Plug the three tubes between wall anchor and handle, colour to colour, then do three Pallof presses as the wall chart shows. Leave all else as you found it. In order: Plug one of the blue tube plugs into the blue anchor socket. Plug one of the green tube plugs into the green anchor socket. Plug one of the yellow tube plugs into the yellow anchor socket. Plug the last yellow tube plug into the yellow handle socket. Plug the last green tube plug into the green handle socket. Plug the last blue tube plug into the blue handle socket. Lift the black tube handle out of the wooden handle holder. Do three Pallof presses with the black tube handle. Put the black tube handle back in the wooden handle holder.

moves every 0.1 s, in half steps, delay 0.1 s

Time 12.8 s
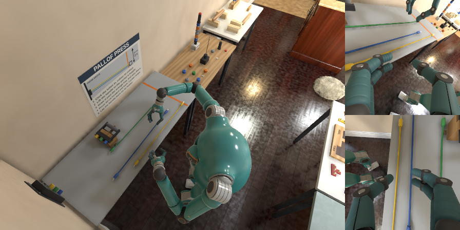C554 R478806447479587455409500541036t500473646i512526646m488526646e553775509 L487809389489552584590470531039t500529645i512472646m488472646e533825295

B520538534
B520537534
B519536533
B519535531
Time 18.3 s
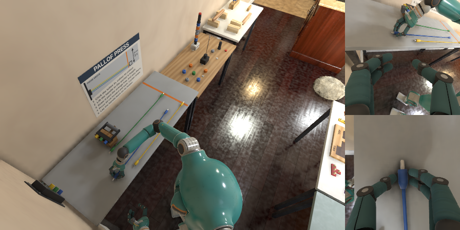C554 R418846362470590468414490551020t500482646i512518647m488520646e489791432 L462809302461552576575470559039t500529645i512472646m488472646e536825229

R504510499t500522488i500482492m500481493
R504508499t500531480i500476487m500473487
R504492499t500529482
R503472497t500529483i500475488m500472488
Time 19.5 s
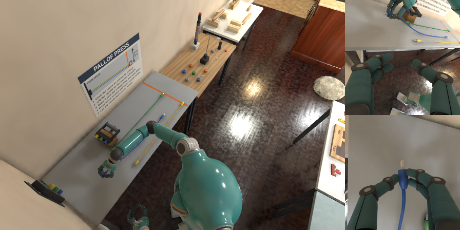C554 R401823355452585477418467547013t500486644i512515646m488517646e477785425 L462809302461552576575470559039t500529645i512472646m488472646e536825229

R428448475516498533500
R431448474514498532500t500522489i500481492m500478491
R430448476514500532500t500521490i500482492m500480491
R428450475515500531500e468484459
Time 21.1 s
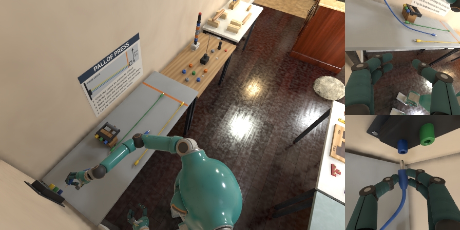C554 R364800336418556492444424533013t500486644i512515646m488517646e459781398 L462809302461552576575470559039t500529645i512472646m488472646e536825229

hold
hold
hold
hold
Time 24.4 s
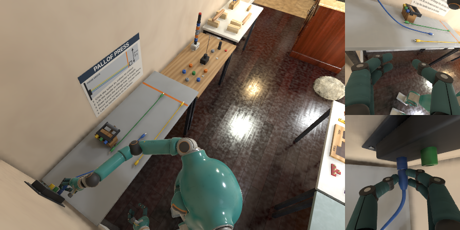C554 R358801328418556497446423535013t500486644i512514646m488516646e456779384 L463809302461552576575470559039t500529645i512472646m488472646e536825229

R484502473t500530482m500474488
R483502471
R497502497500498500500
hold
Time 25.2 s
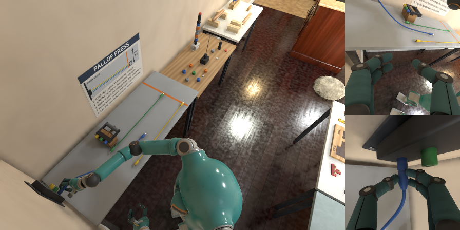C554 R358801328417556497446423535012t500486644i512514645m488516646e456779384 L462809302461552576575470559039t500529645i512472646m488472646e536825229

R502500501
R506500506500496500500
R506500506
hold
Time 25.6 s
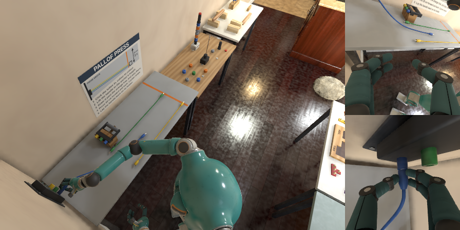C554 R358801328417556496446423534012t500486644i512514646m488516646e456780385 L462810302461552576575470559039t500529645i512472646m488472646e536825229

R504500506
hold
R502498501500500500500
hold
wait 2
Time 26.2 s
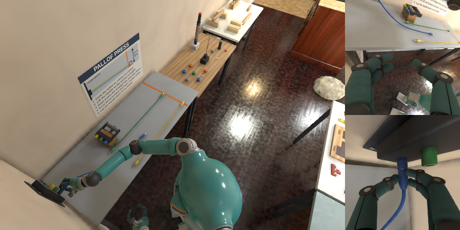C554 R358801328417556496446423535012t500486644i512514646m488516646e456780385 L462809302461552576575470559039t500529645i512472646m488472646e536825229

R500500500
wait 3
Rt500529484i500477489m500475489
Rt500515494i500489496m500487496
Rt500499500i500500501m500500501
Rt500499500i500502500m500501500
R500500500t500498500i500503500m500503500
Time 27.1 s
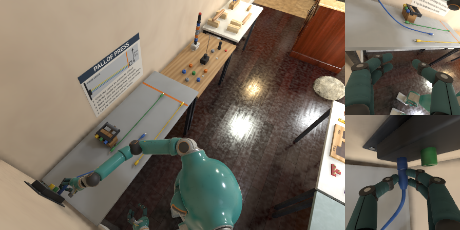C554 R358801328417556496446423535016t500484645i512515646m488517647e456780385 L462809302461552576575470559039t500529645i512472646m488472646e536825229

Rt500497499i500504499m500504499
Rt500492500i500509500m500508500
Rt500491500
Rt500493501m500504500
Rm500502500
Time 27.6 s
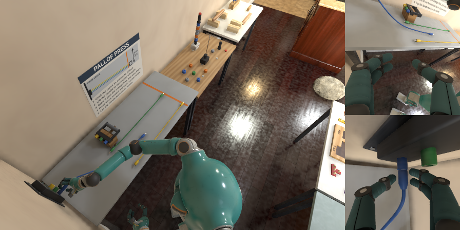C554 R358801328417556496446423534030t500477645i512523646m488524646e456780385 L462809302461552576575470559039t500529645i512472646m488472646e536825229

hold
R516492508
R540482518500502500500i500501500
R558478535499502497500
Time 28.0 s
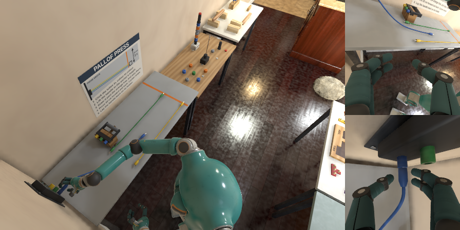C554 R361799329417556496446423535035t500473645i512525646m488526646e456780386 L462810302461552576575470559039t500529645i512472646m488472646e536825229

R565484550498502493500
R563498568496502488500
R558516583495502484500e533498588
R555528593496502480500
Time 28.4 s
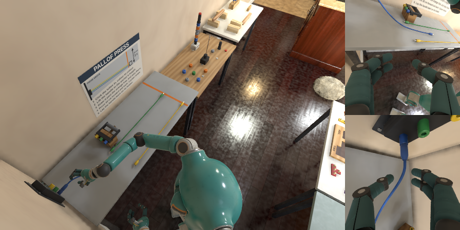C554 R374798341421561496442427537036t500473645i512526646m488526646e461782400 L462809302461552576575470559039t500529645i512472646m488472646e536825229

R552530596496504480500
R550530595495504479500
R550530595495502479500
R550530595496502482500
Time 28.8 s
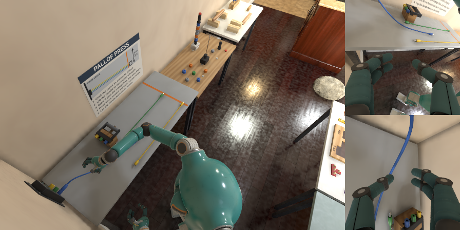C554 R386804362431572495433438541036t500473645i512526646m488526646e470781419 L462809302461552576575470559039t500529645i512472646m488472646e536825229

R550530593496504482500
R550530593495504479500e559470567
R548530593495502479500e561464563
R548530595496502482500e563462556
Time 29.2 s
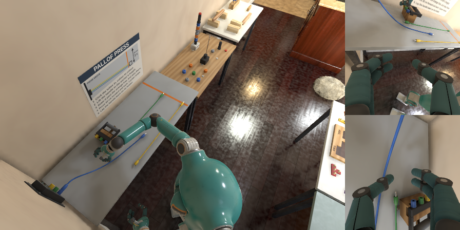C554 R397811383442581494426450545036t500473645i512526646m488526646e483777435 L462809302461552576575470559039t500529645i512472646m488472646e536825229

R550530595496504482500
R550528595496504482500
R550534595496504480500
R547528590496502482500
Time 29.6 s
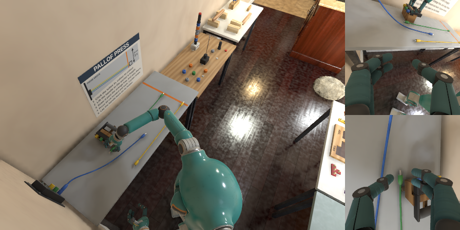C554 R408818403453588492421462548036t500473645i512526646m488526646e497768446 L462810302461552576575470559039t500529645i512472646m488472646e536825229

R545528585496502482500
R539524572497502484500
R530520559498502487500
R519512538499502491500
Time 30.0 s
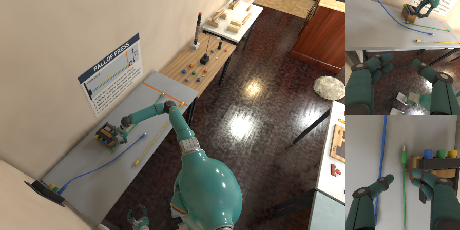C554 R417824420464593490417474550036t500473645i512526646m488526646e507761452 L462809302461552576575470559039t500529645i512472646m488472646e536825229

R509504518
hold
hold
R497502497
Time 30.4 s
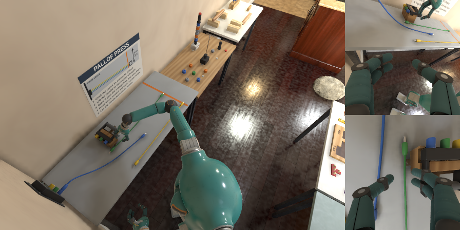C554 R419825424467594490417476551036t500473645i512526646m488526646e509760452 L462809302461552576575470559039t500529645i512472646m488472646e536825229

R484506484509496492500t500503500i500498500m500498500e467518486
R471510469520494486500t500514496i500490497m500490497e434532471
R462512457525492481500t500503500i500498500m500497500
R459512454527492477500t500513495i500489497m500489497
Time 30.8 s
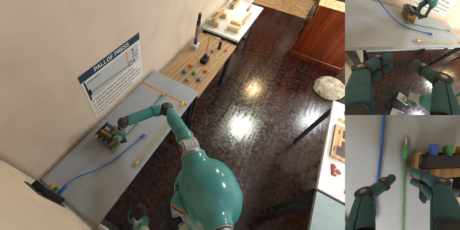C554 R415826420474596498414478546024t500481644i512521645m488521645e502764449 L462809302461552576575470559039t500529645i512472646m488472646e536825229

R457512452529490478500t500494502i500502502m500503502
R457512452528490480500
R455518453528490480500i500505502
R456524457525492481500
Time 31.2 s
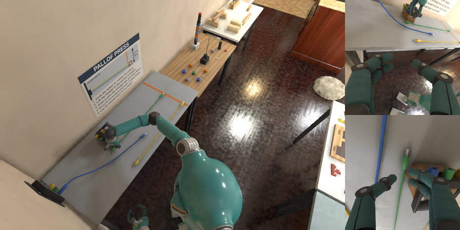C554 R407830410489598517408484535026t500478645i512521646m488522647e482772435 L462809302461552576575470559039t500529645i512472646m488472646e536825229

R463540472519494488500m500501500
R473554493510496495500
R485554506503498499500
R495544509500500500500
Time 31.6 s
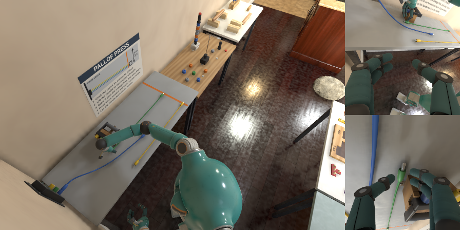C554 R400839406496596528405488530030t500476645i512523647m488523647e470778420 L462809302461552576575470559039t500529645i512472646m488472646e536825229

R501536509
R504528508
R502516505
hold
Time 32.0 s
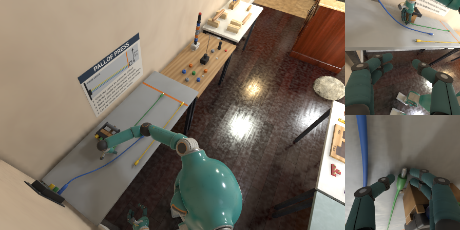C554 R400846408497596528405488530030t500476645i512523647m488523647e470781419 L462809302461552576575470559039t500529645i512472646m488472646e536825229

hold
hold
Rt500503501i500496500m500495500
R501502503t500504501i500495500
Rt500504500i500495500m500495500
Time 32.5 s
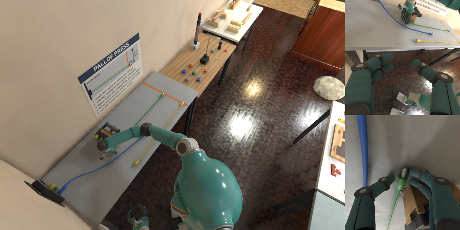C554 R400845408497596528405488530027t500477645i512521647m488521647e471781419 L462810302461552576575470559039t500529645i512472646m488472646e536825229

Rt500505500i500495500m500495500
Rt500506500i500495500m500495500
R498502499t500501500i500499500m500499500
R490498486t500509497i500493498m500493498
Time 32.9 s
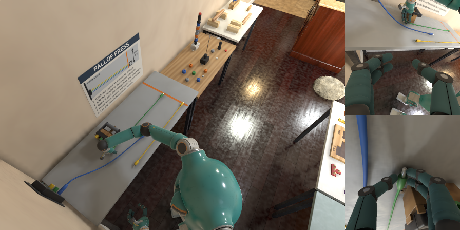C554 R400846408497596528405488530016t500482646i512516647m488516647e471781419 L462809302461552576575470559039t500529645i512472646m488472646e536825229

R483496471t500518492i500486494m500486494
R475494455t500520490i500484493m500484493
R473496449t500513495i500490496m500489496
R475498449t500511495i500491497m500490496
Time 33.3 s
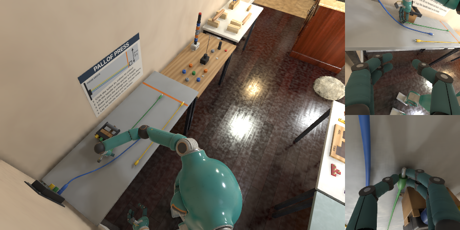C554 R396845401496596528405488530012t500485644i512514646m488514646e467781414 L462809302461552576575470559039t500529645i512472646m488472646e536825229

R478500454
R481502464i500492497
R486504472t500511496
R493504485
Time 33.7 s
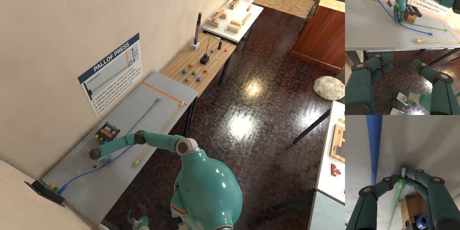C554 R391845392496596528405488530013t500484645i512514646m488514646e463782404 L462809302461552576575470559039t500529645i512472646m488472646e536825229

hold
hold
hold
hold
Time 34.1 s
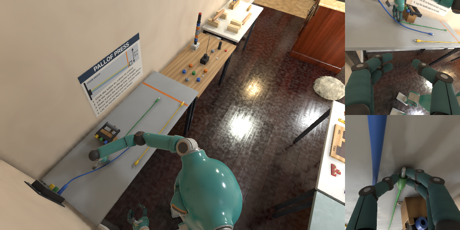C554 R391846391496596528405488530013t500484645i512514646m488514646e462782402 L462809302461552576575470559039t500529645i512472646m488472646e536825229

Rt500508497i500494498m500493498
Rt500503499i500498499m500498499
Rt500499500i500501500m500501500
Rt500498500i500502500m500502500
Rt500497500i500503500m500503500
Rt500496500i500504500m500504500
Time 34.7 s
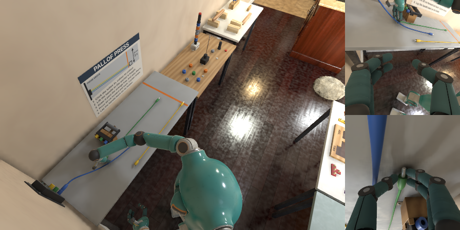C554 R391846391496596528405488530016t500482645i512515646m488516646e462782402 L462809302461552576575470559039t500529645i512472646m488472646e536825229

Rt500491500i500509500m500509500
Rt500493500i500509500
Rt500493500m500506500
hold
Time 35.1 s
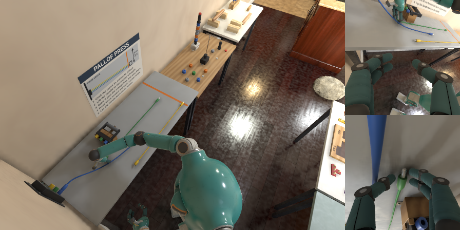C554 R391845391496596528405488530030t500476645i512523646m488523646e462782402 L462809302461552576575470559039t500529645i512472646m488472646e536825229

R500498500t500496501
R500482500
R499468502496500501500
R501470504488502504500t500501500
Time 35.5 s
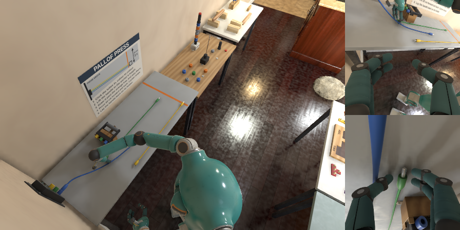C554 R391844391496596528405488530037t500471646i512526646m488526647e462781403 L462810302461552576575470559039t500529645i512472646m488472646e536825229

R504482508480504508500
R504490512473506512500
R506494513468508512500t500501500
R506496513466508514500e537504559
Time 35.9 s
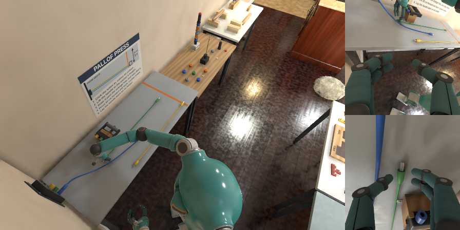C554 R391839392492599515407487534037t500472646i512526646m488526647e465781411 L462809302461552576575470559039t500529645i512472646m488472646e536825229

R506494513466508514500
R506494515466508514500
R504494512468506514500
R506496513470506513500
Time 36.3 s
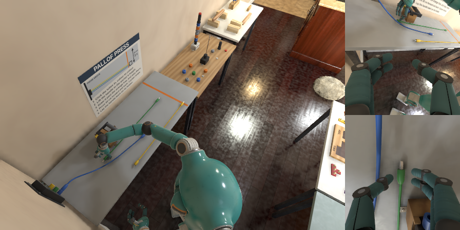C554 R392838394482598491411488543036t500473646i512526646m488526647e474782423 L462809302461552576575470559039t500529645i512472646m488472646e536825229

R507498511473506512500
R503498510475506511500
R502498507480504508500
hold
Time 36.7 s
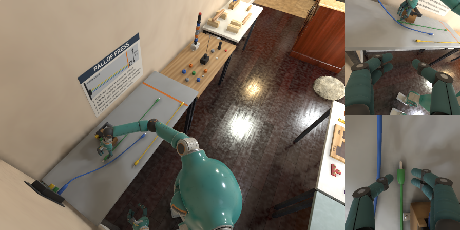C554 R393837396473592472414489549036t500473646i512526646m488526647e482785430 L462809302461552576575470559039t500529645i512472646m488472646e536825229

R502500501
hold
hold
R501512498
R499522496
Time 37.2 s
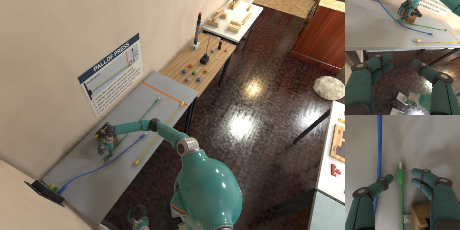C554 R393837396471590468414490551036t500473646i512526646m488526647e483786431 L462809302461552576575470559039t500529645i512472646m488472646e536825229

R499532496
R501534498498500499500
R501532498
R501524498
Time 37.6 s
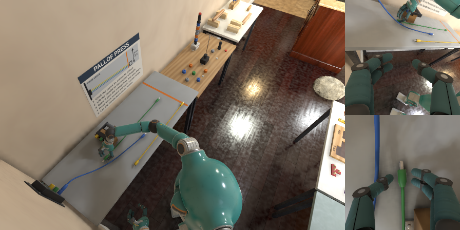C554 R393843395471590468414491550036t500473646i512526646m488526647e483789430 L462809302461552576575470559039t500529645i512472646m488472646e536825229

R500514500
hold
hold
hold
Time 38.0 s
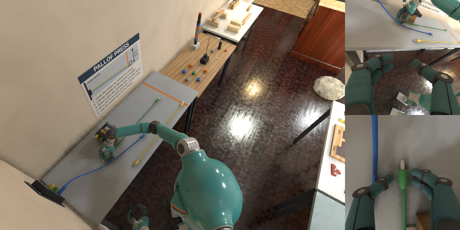C554 R394846395471590467414491551036t500473645i512526646m488526647e483790429 L462809302461552576575470559039t500529645i512472646m488472646e536825229

R499508504t500504500i500496500m500496500
R499512504t500512500i500489500m500488500
Ri500489500
R501512503503500499500t500512500i500489500m500488500
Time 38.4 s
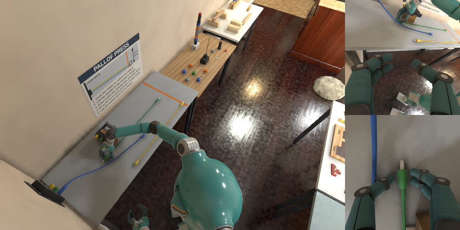C554 R393846395471590467414491551025t500479646i512520647m488522647e483790428 L462809302461552576575470559039t500529645i512472646m488472646e536825229

Rt500512495i500491497m500488496
R506510500t500522488i500482492m500479491
R504494499t500530481i500475487m500471486
R503470497m500473488
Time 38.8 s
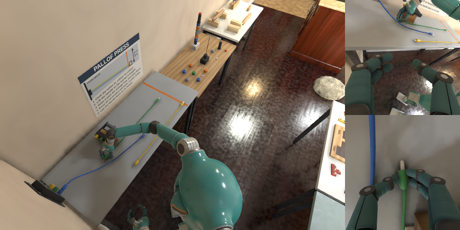C554 R393846396471590468414490550013t500486644i512515646m488518646e483790429 L462810302461552576575470559039t500529645i512472646m488472646e536825229

R493442485501500503500t500527484i500477489m500475489
R484428471504500508500t500521489i500482492m500479492
R475424451507500515500t500519491i500483493m500480493
R469422436511498523500
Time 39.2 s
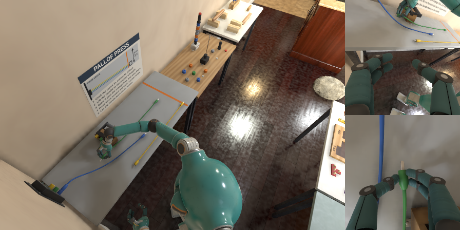C554 R391833391468590470415486550013t500486644i512515646m488518646e482786430 L462809302461552576575470559039t500529645i512472646m488472646e536825229

R466426427512498527500t500520490
R465428424513498530500t500523488i500480492m500478491
R465428423514500532500t500526485i500478490m500476489
R465428424514500532500t500529482i500476488m500473487
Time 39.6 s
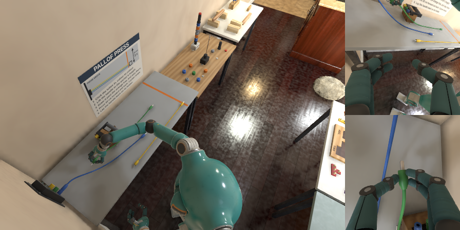C554 R383817376450583478419464547013t500486644i512514646m488517647e477783426 L462809302461552576575470559039t500529645i512472646m488472646e536825229

R465430424515498531500
R463430424515498531500t500529483
R465430424515500531500t500528483
R465432424515500531500
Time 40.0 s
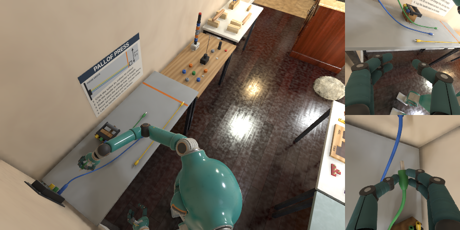C554 R375801359431571486430441541012t500486644i512514646m488517647e469781417 L462809302461552576575470559039t500529645i512472646m488472646e536825229

R466438427514498528500
R468448434511498523500
R470466441507500515500
R473484450504500508500
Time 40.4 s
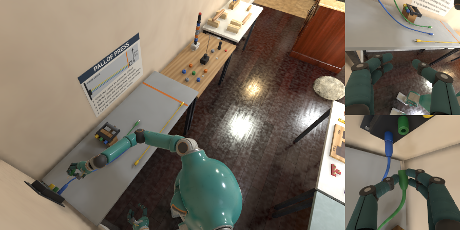C554 R367788344419558491443425534012t500486644i512514646m488517647e461778405 L462809302461552576575470559039t500529645i512472646m488472646e536825229

R476494460e484488461
R481498470e487488470
R489500482t500523488i500480491m500477490
Rt500519491i500483493m500480492
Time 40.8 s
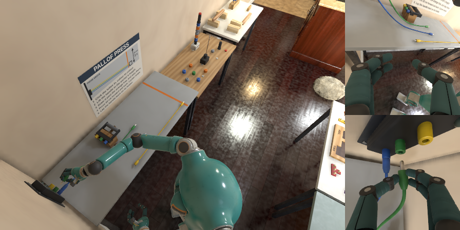C554 R362787336418556492444424533012t500486644i512514646m488517647e457776395 L462809302461552576575470559039t500529645i512472646m488472646e536825229

R500498500499500502500
hold
hold
hold
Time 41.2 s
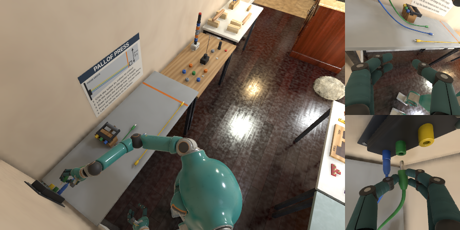C554 R362787336417556492445424533013t500486644i512514646m488517647e457776395 L462809302461552576575470559039t500529645i512472646m488472646e536825229

hold
hold
hold
hold
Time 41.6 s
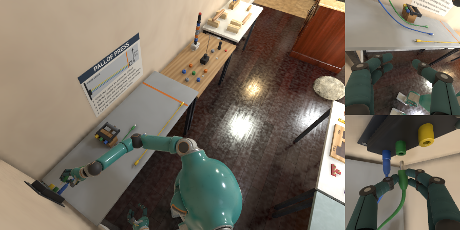C554 R362787336417556492445424533013t500486644i512514646m488517647e457776395 L462809302461552576575470559039t500529645i512472646m488472646e536825229

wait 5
R499502496501502498500
R497502490501504498500
R496500488503506499500
R496500488502506501500
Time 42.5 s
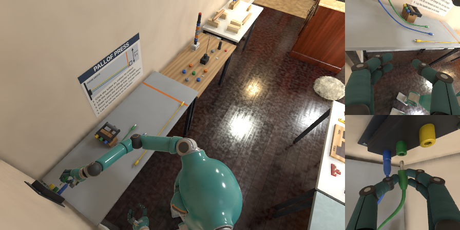C554 R362787335418557493445424534013t500486644i512514646m488517647e457776393 L462809302461552576575470559039t500529645i512472646m488472646e536825229

R495500490500504500500
R495500490
R495498490
R495500490
